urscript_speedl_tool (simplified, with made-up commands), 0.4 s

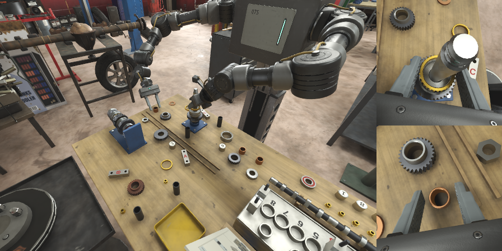R -191 588 818, 33 75 -57, -87 1 -50, 44. L 35 486 697, -35 75 56, 85 0 53, 51. Base. Camera 618, 0 67 75, 100 0 0

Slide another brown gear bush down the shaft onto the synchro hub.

right: speedl(in_tool([-0.001, 0.000, 0.002, 0.00, 0.00, 0.00]), a=5)
right: rq_move(216)
left: speedl(in_tool([-0.018, 0.000, 0.020, 0.00, 0.00, 0.00]), a=5)
left: rq_move(164)
set_base([0.000, 0.000, 0.000])
